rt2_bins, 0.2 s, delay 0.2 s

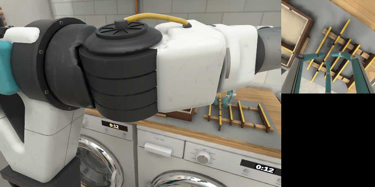R 588 -402 59, 0 0 -100, -3 -100 0, 28, tips 0 -21 200, 18 10 199, -17 10 199. Base. Camera -158 -302 427, 84 33 -43, 36 -93 -2

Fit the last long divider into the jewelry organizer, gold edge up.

0 128 129 126 128 128 128 233 128 130 128 126 127 128 129 127 128 128 128 128
